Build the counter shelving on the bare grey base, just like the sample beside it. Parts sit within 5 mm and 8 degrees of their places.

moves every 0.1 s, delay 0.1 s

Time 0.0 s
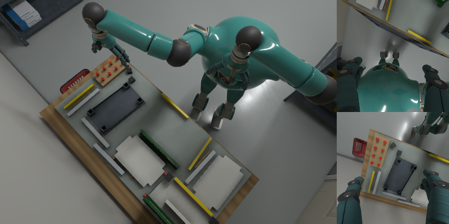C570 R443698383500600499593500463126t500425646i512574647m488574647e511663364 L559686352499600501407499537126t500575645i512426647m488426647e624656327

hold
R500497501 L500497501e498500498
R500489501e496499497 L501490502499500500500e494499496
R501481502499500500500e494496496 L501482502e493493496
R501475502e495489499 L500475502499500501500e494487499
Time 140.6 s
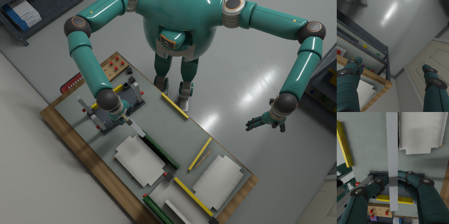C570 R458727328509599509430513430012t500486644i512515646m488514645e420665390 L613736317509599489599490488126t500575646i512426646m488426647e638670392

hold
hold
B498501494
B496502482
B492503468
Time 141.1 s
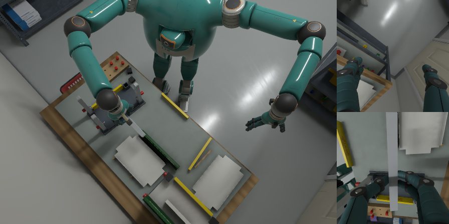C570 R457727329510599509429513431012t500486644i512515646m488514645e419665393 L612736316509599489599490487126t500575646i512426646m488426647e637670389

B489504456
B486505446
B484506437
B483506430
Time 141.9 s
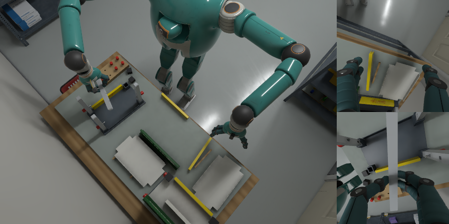C570 R423727370512599504409513461012t500486644i512515646m488514645e411665446 L564736303504599486588490453126t500575646i512426646m488426647e612670361

B484506438
B487505447
B490504459
B493503471
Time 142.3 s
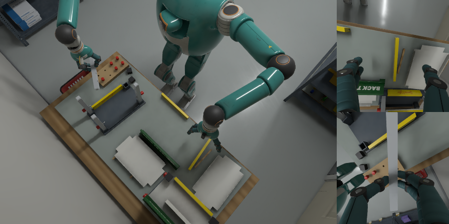C570 R413727394513599502403513477012t500486644i512515646m488514645e414665469 L540736303502599486578489438126t500575646i512426646m488426647e599670352

B496501484
hold
hold
hold
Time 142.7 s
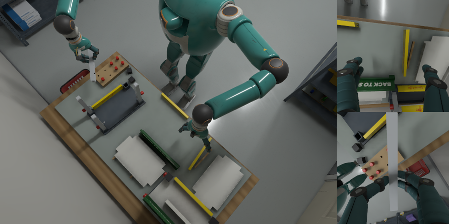C570 R412727400513599502403513481012t500486644i512515646m488514645e415665473 L534736304501599486575489435126t500575646i512426646m488426647e596670351

hold
hold
hold
hold
R506499498497499505500
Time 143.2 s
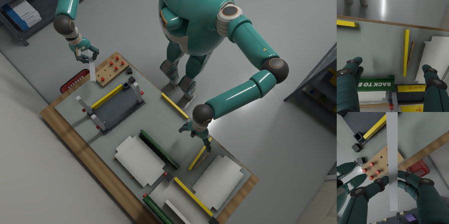C570 R412727400513599502403513481012t500486644i512515646m488514645e415665473 L534736304501599486575490435126t500575646i512426646m488426647e597670351

R512498495494498510500
R518498494489497517500
R521501493485496523500
R524503492483495527500
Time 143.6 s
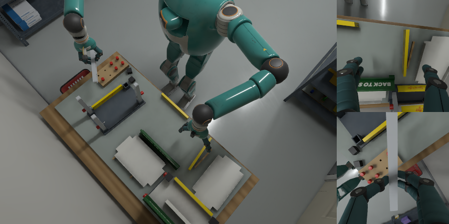C570 R417727397493599490403491478012t500486644i512515646m488514645e415659478 L534736304501599486575490435126t500575646i512426646m488426647e597670351

R526504491482496527500
R527505491479499523500e510485494
R526505491475502516500
R525503491471507507500
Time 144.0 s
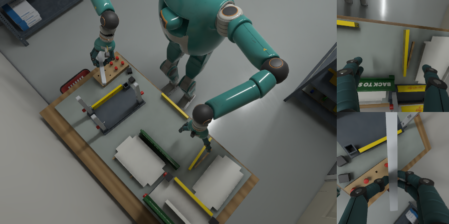C570 R427729393459583463415451484012t500486644i512515645m488514645e419653476 L534736304501599486575490435126t500575646i512426646m488426647e596670351

R524502491468510499500
R523501490467510496500e488537491
R523500490468510495500e486555487
R521499490470509496500e489565484
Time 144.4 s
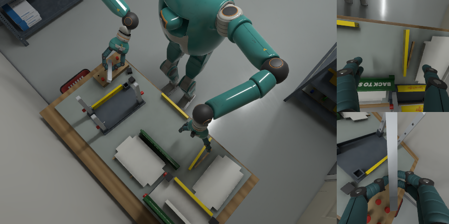C570 R437729388452559435415451519012t500486644i512515645m488514645e414668472 L534736304501599486575490435126t500575646i512426646m488426647e597669351

R519499491472509497500e493578485
R519498491472509497500e502588487
R521497490470510496500e514594488
R520499490469510496500e524590489
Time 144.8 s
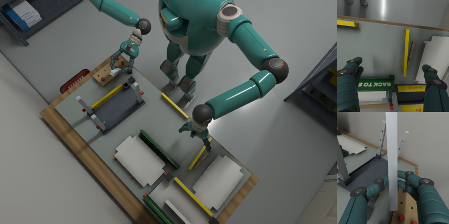C570 R446728384445532423417470547012t500486644i512515645m488514645e415704466 L534736304501599485575490435126t500575646i512426646m488426647e597669351

R517503492472509497500e529578494
R513505494477508498500e529564500
R508506496483506499500i500480490e525549505
R504507499489503500500e516532508
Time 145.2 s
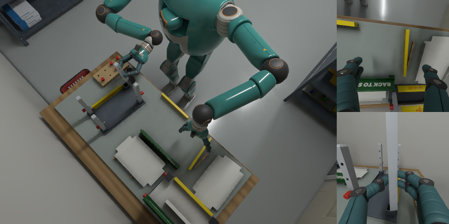C570 R452728381435506424424496564012t500486644i512514645m488514645e427732465 L534736304501599485575490435126t500575646i512426646m488426647e597670351

Re507515505
hold
hold
hold
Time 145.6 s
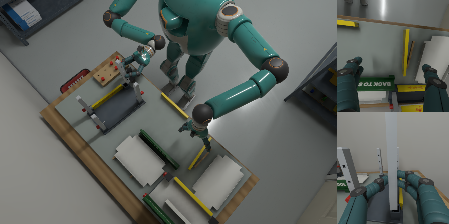C570 R453730381434500425425500566012t500485644i512514645m488514645e429736466 L534736304501599486575490435126t500575646i512426646m488426647e597670351

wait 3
R499501499
R498503499499501501500e503506503
R498505498499501503500e505510505
R498505498499501503500e505510504
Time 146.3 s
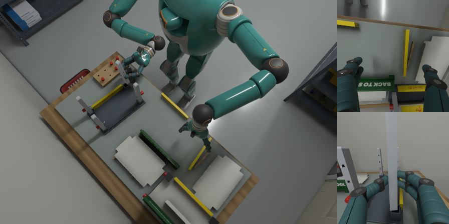C570 R452731380434499425425500566012t500485644i512514645m488514645e430738467 L534736304501599486575490435126t500575646i512426646m488426647e597670351

R498504498499501503500e505509504
R498505498499501503500e505510504
R498505499499501502500e505509505
R499506500e505510506
